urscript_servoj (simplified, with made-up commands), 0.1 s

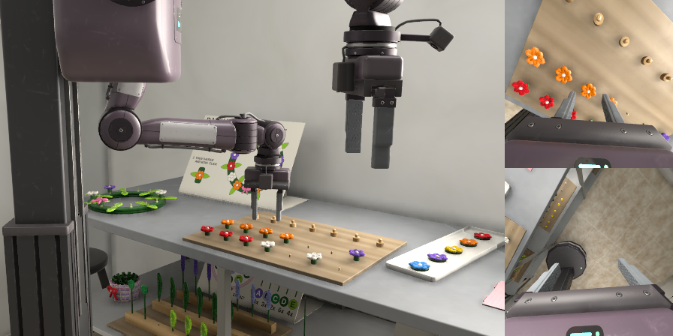R joints -31 120 23 122 -67 16 139, 393 -329 331, 0 0 -100, 0 -100 0, 110. L joints -19 -4 11 109 16 -90 49, 337 297 68, 0 0 -100, 97 -23 0, 49. Torso joints 850. Base. Camera 185 -999 434, 9 98 -18, 100 -9 1
right: servoj([-0.5356, 2.0965, 0.4001, 2.1318, -1.1615, 0.2726, 2.4313])
right: rq_move(0)
left: servoj([-0.3342, -0.0713, 0.1870, 1.9029, 0.2821, -1.5645, 0.8613])
left: rq_move(141)
set_torso([0.850])
set_base([0.000, 0.000, 0.0000])

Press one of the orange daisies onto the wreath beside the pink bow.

left: servoj([-0.3344, -0.0714, 0.1877, 1.9024, 0.2817, -1.5635, 0.8605])
